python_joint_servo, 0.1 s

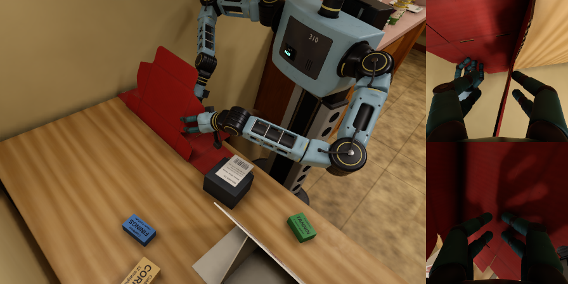R joints 69 70 -106 125 -145 37 45, 437 -184 805, 48 32 -82, -67 -46 -58, 14, tips 19 -15 131, 19 15 131, -19 15 131, -19 -15 131. L joints 51 34 -68 98 -97 42 50, 491 -51 896, 18 -80 -58, 98 13 13, 51, tips 18 31 131, 19 -36 131, -19 -36 131, -19 36 131. Torso joints 680. Base. Camera 879 591 1541, -43 -57 -70, -85 51 11
right.servo_j([1.207, 1.218, -1.845, 2.179, -2.530, 0.654, 0.793])
right.gripper.move(0.014)
right.move_thumb(0.019, -0.015, 0.131)
right.move_index(0.019, 0.015, 0.131)
right.move_middle(-0.019, 0.015, 0.131)
right.move_ring(-0.019, -0.015, 0.131)
left.servo_j([0.891, 0.592, -1.182, 1.712, -1.688, 0.735, 0.879])
left.gripper.move(0.051)
left.move_thumb(0.018, 0.031, 0.131)
left.move_index(0.019, -0.036, 0.131)
left.move_middle(-0.019, -0.036, 0.131)
left.move_ring(-0.019, 0.036, 0.131)
torso.move(0.680)
base.move(0.000, 0.000, 0.000)

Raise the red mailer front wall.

right.servo_j([1.194, 1.206, -1.850, 2.159, -2.542, 0.646, 0.805])
right.gripper.move(0.037)
right.move_thumb(0.019, -0.016, 0.131)
right.move_index(0.019, 0.038, 0.134)
right.move_middle(-0.019, 0.031, 0.134)
left.servo_j([0.943, 0.541, -1.124, 1.561, -1.570, 0.809, 0.943])
left.gripper.move(0.055)
left.move_thumb(0.018, 0.035, 0.131)
left.move_index(0.019, -0.037, 0.131)
